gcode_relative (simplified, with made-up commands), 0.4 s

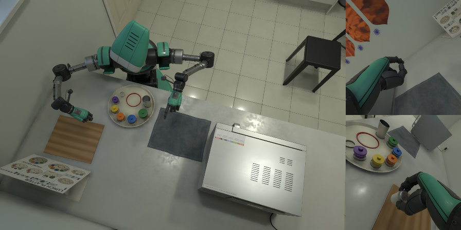R 535 -334 121, 1 -1 -100, 34 94 0, 24, tips 15 25 124, 24 64 125, 6 64 125, -10 43 56, -22 41 51. L 589 212 237, 43 -17 -88, -82 33 -47, 0, tips 33 -78 95, 29 -110 121, 5 -40 64, -10 -38 59, -22 -38 54. Base. Camera 1110 189 1522, -36 3 -93, 9 100 0

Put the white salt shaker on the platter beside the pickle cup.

T1 G91 G1 X-63.5 Y63.6 Z0.7 A0.1 B-0.1 C16.9 S9.1
